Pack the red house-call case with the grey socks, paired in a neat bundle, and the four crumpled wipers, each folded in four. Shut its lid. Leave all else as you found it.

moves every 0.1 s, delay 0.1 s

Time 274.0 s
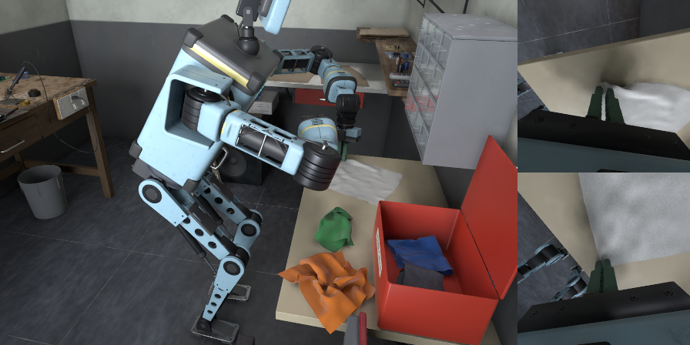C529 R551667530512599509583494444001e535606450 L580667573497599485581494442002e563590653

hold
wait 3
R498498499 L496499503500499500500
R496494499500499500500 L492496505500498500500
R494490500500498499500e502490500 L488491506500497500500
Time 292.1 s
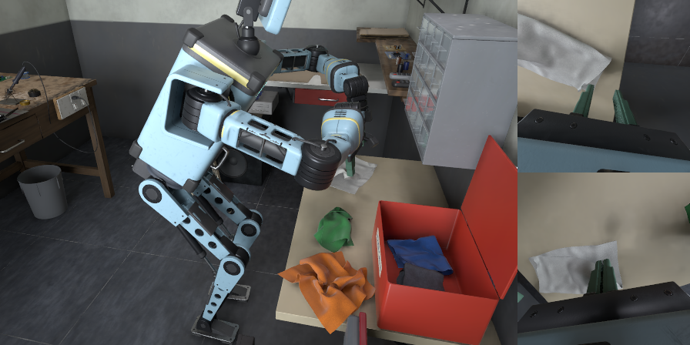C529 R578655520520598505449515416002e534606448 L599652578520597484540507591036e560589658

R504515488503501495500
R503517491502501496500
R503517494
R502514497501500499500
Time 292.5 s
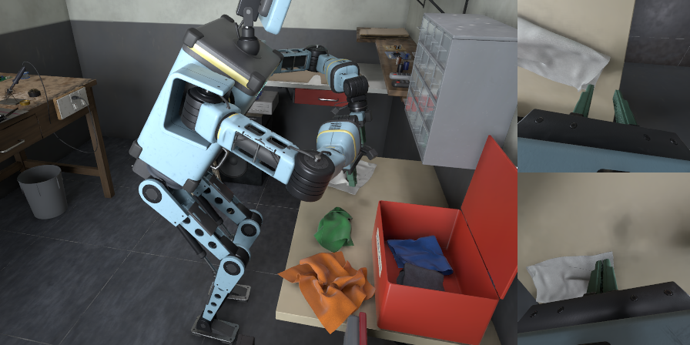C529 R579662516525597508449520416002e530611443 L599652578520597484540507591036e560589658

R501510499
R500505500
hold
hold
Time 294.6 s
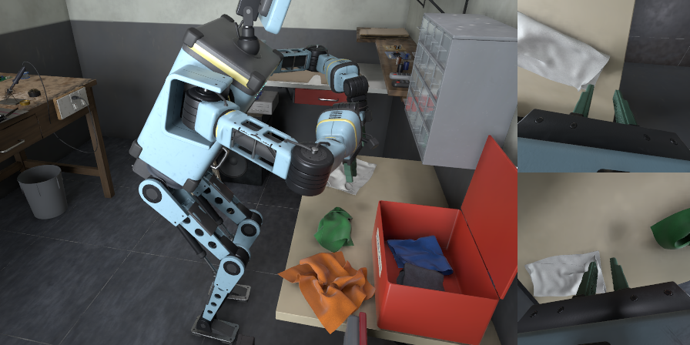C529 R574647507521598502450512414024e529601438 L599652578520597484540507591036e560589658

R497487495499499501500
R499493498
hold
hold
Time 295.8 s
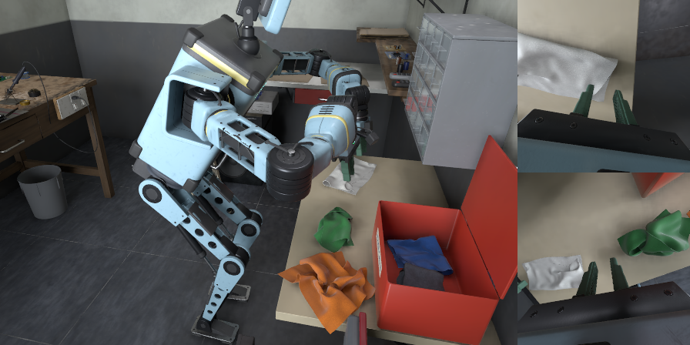C529 R566637487521598503454513412024e514595421 L598662571514597481558507581036e563594653

R492493476501499500500 L499517496
R494494484 L500513498
R497497492 L500507499
L500503500
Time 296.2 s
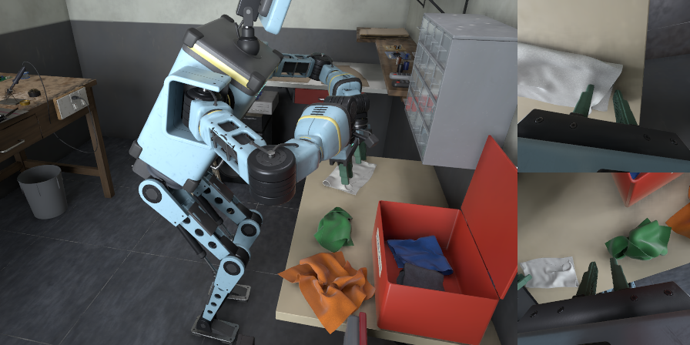C529 R563635480521598505455514412024e507594416 L597667570515597481560506580036e563596651

hold
L500502500500500501500
hold
R501500500
L500502500500500500464
hold
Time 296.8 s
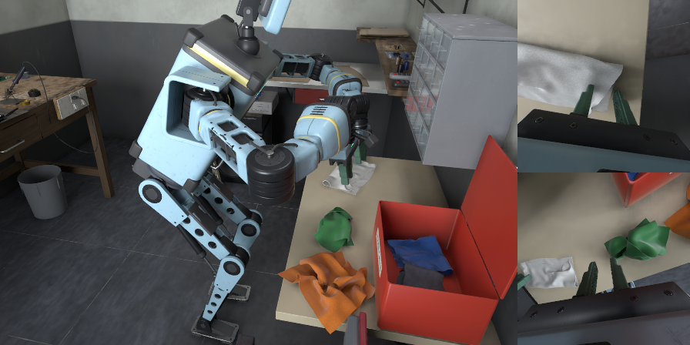C529 R563635480521598505455514412024e507594416 L597667570514597481560506580036e563596651

hold
hold
hold
hold
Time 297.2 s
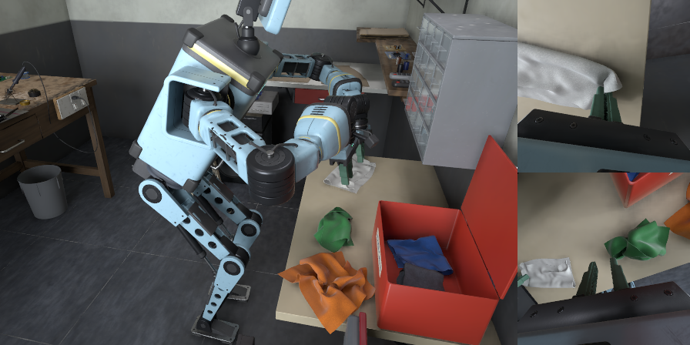C529 R563635480521598505455514412024e507594416 L597667570515597481560507580002e563596651

hold
hold
L498497499
L496491496501499501500
L495483492502499501500e505489494
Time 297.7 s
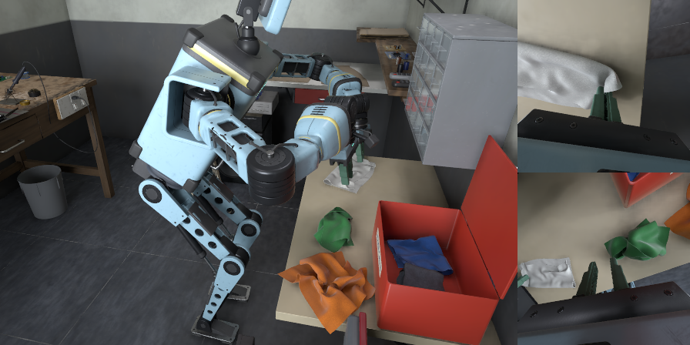C529 R563635480521598505455514412024e507594416 L597665569514597482559506580002e564596651

L493478489502500500500e506487492
L491479486502499499500e507489489
L489482484502499499500
L489484483503499499500
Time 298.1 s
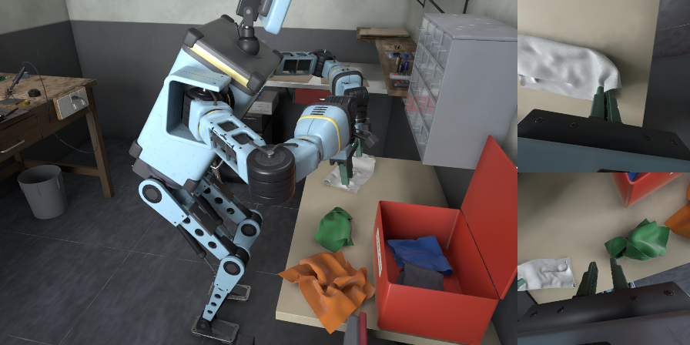C529 R563635480521598504455514412024e507594416 L593657564515598485559503581002e567591646

L489484482503499498500
L487488481503499498500
L487490480503498497500
L486493479504498497500
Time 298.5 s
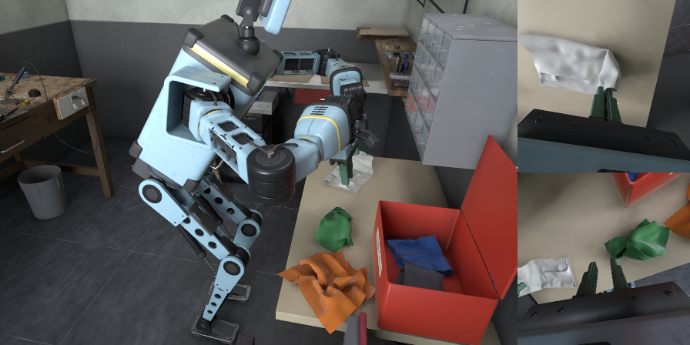C529 R563635480521598504455514412024e507594416 L588651556519598490557498582002e570589638

L486496479505498497500
L486498479505498497500e508495468
L486499479505498497500e507495467
L486502479506498496500e506497464
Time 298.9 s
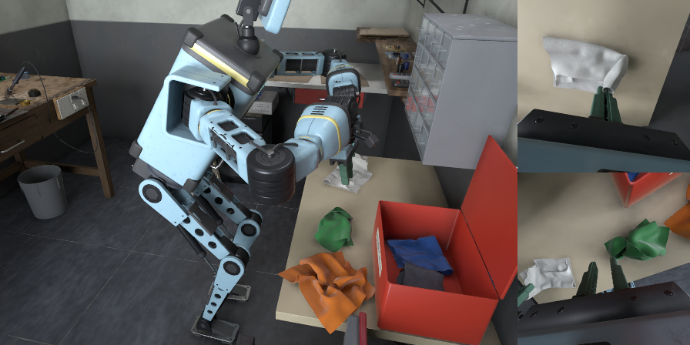C529 R563635480521598504455514412024e507593416 L582650546524597497554489583002e574587624

L486506479506498496500e505500463
L487506479506498496500
L487506481506498496500
R500499500500500499500 L490504484504499497500
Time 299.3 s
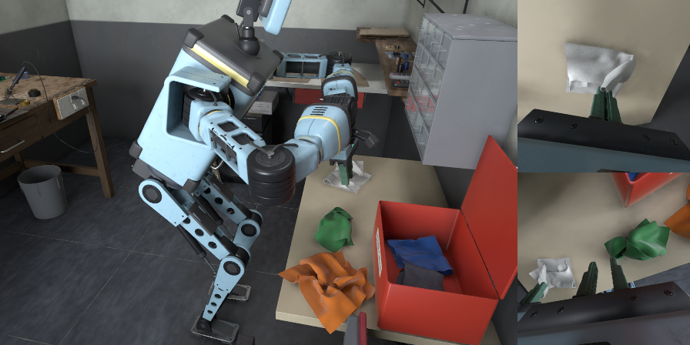C529 R563635480521598505455514412024e507594416 L576652538530595507551478583002e575587608

L492504489503499498500
L496502495
hold
hold
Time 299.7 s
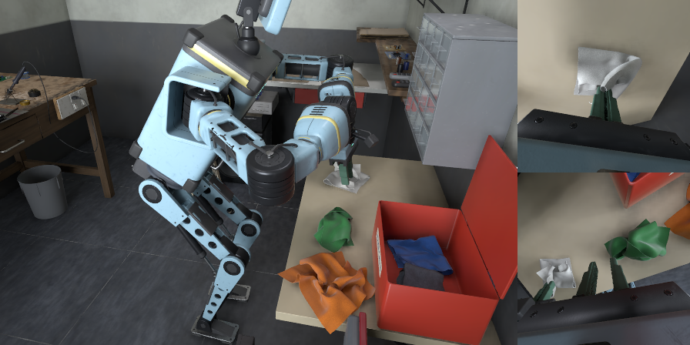C529 R563635480522598504455514412024e507594416 L574653535531594510550475583002e575588603

hold
hold
hold
R498499495501500500500 L497501497503499499500
R496498489502499499500 L495503493507499499500
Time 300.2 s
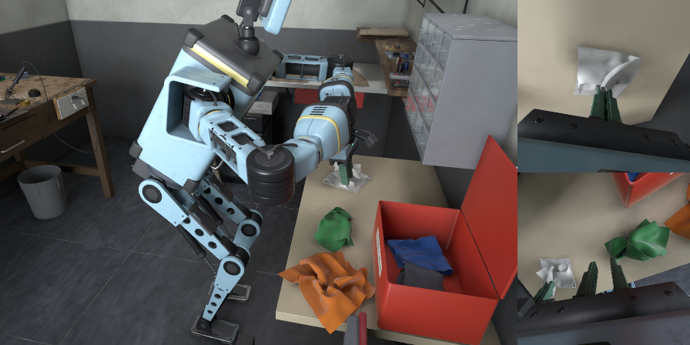C529 R563635479522598505455514412024e506594416 L573653534531594511549474583002e575588602

R493497483503499498500 L492505489510498498500
R492497480503500498500 L490506487512497498500
R492496478504500498500 L491510488513498499500e490502459
R492497479504499498500 L493514489513499499500e489499463
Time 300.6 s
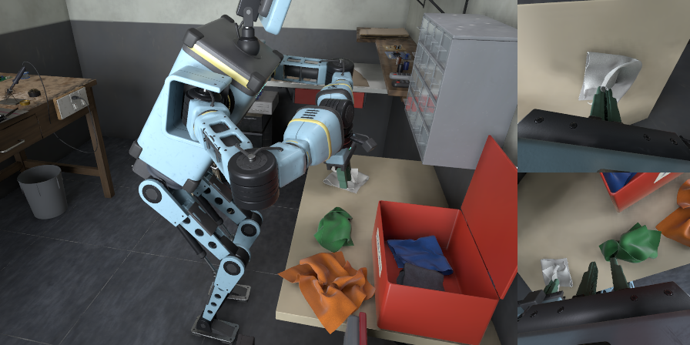C529 R560633471524597510456520413024e495593410 L570656529533590528546459578002e572589587

R494497483503499498500 L496513492510499499500e490498470
R495498488502499499500 L498509495507499500500e492498479
L499504498e496498490
hold
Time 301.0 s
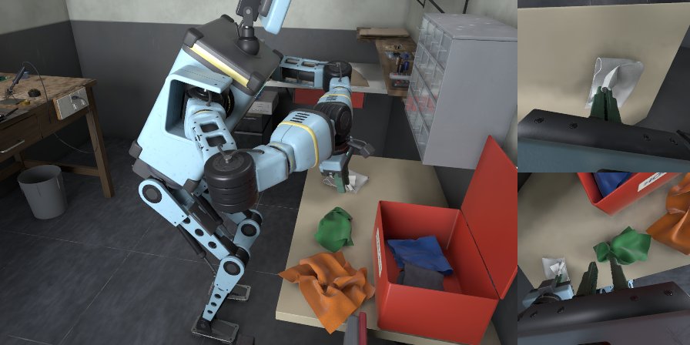C529 R558632466526596513457524413024e487592407 L568660527533586538545450574002e568588577

R500500500
hold
hold
hold
L500503499
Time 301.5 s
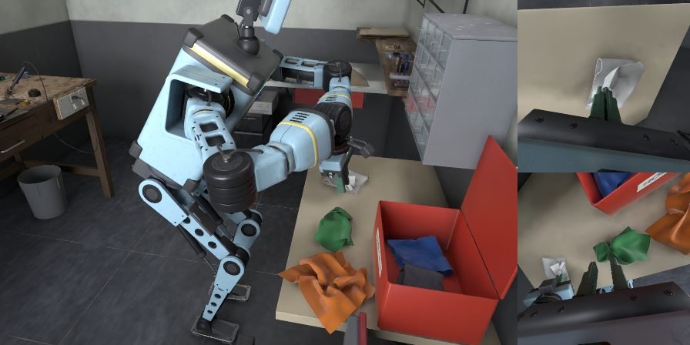C529 R558632466526596513457524413024e488592407 L568660527533587538545450574002e568588577

L499506498
L498507498
L499506498
hold
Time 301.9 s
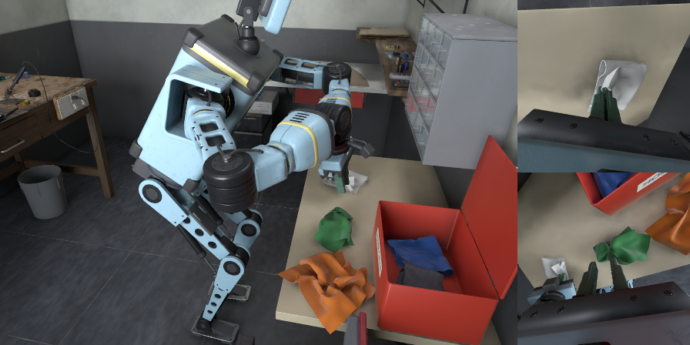C529 R558632466526596513457524413024e488592407 L568663526533586538545450574002e568590576

hold
L499500500
hold
L500500500501500500524
